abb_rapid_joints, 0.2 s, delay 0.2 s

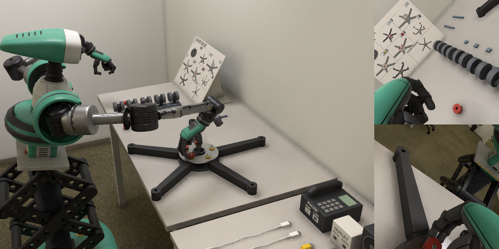R joints 110 32 -110 57 122 -112 -150, 541 -261 62, 0 -1 -100, -99 10 0, 26, tips 15 26 125, 24 67 126, 6 67 126, -10 40 66, -22 38 59. L joints 111 123 -80 124 104 -70 -14, 356 463 182, 1 1 -100, -97 26 -1, 21, tips 17 -22 107, 17 -72 108, 7 -44 75, -9 -40 66, -22 -39 60. Torso joints 165. Base. Camera 16 -1617 954, 31 83 -46, 93 -37 -3
T_ROB_R: MoveAbsJ [109.5,32.0,-110.4,56.9,121.6,-111.5,-149.9], vmax, fine, tool0;
T_ROB_R: g_MoveTo 25.6;
T_ROB_R: Set_thumb [15.1,26.4,124.8];
T_ROB_R: Set_index [23.9,67.2,125.8];
T_ROB_R: Set_middle [6.5,66.8,126.2];
T_ROB_R: Set_ring [-10.1,40.3,66.1];
T_ROB_R: Set_little [-21.6,38.5,59.1];
T_ROB_L: MoveAbsJ [111.2,122.8,-79.9,124.2,103.8,-69.5,-13.6], vmax, fine, tool0;
T_ROB_L: g_MoveTo 21.0;
T_ROB_L: Set_thumb [17.0,-21.8,106.8];
T_ROB_L: Set_index [16.9,-71.6,107.9];
T_ROB_L: Set_middle [6.6,-44.0,74.8];
T_ROB_L: Set_ring [-9.5,-40.3,65.7];
T_ROB_L: Set_little [-21.6,-39.1,59.8];
Set_torso [165.4];
Set_base [0.0,0.0,0.0];

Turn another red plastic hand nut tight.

T_ROB_R: MoveAbsJ [108.6,38.2,-108.0,58.6,130.0,-103.5,-127.5], vmax, fine, tool0;
T_ROB_R: g_MoveTo 6.7;
T_ROB_R: Set_thumb [16.5,46.2,118.1];
T_ROB_R: Set_index [22.4,55.8,122.3];
T_ROB_R: Set_middle [5.5,55.4,121.4];
T_ROB_R: Set_ring [-10.1,40.3,63.1];
T_ROB_R: Set_little [-20.6,39.5,57.1];
T_ROB_L: MoveAbsJ [111.2,122.9,-79.9,124.2,103.8,-69.6,-13.6], vmax, fine, tool0;
T_ROB_L: Set_thumb [16.5,-22.4,107.2];
T_ROB_L: Set_index [16.7,-71.0,107.7];
T_ROB_L: Set_middle [6.0,-43.7,74.5];
T_ROB_L: Set_ring [-9.5,-39.6,65.4];
T_ROB_L: Set_little [-21.3,-39.2,59.2];
Set_base [-0.2,-0.1,0.0];
